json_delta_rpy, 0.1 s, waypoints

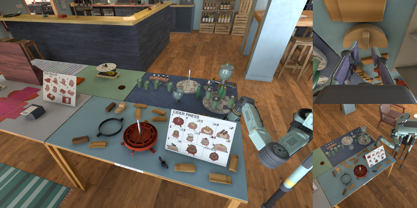R 579 210 82, 33 19 -93, -49 87 0, 30. Base. Camera 41 1014 952, 70 -35 -62, -47 -88 -4

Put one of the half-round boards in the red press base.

{"arm": {"position": {"x": -1.1, "y": -2.3, "z": -18.1}, "rotation": {"roll": 0.0, "pitch": 0.0, "yaw": 0.4}}, "base": {"forward": 0.2, "left": 0.1, "turn_left": 0.0}}
